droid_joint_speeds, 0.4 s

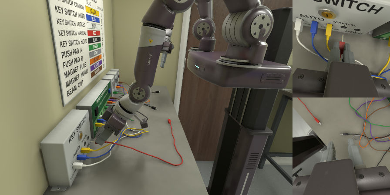R joints 22 11 15 148 -100 -23 19, 281 -187 258, 17 34 -92, 86 -50 -2, 31. L joints 10 31 71 67 -15 -25 5, 500 240 73, 58 -1 -81, -1 -100 0, 11. Torso joints 884. Base. Camera 364 727 419, -2 -93 -36, -100 1 4

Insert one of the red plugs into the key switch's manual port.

[0.00, 0.00, 0.00, 0.00, 0.00, 0.00, 0.00, 0.67, -0.02, 0.21, -0.13, -0.18, -0.03, 0.10, 0.05, 1.00, 0.000, 0.000, 0.000, 0.000]
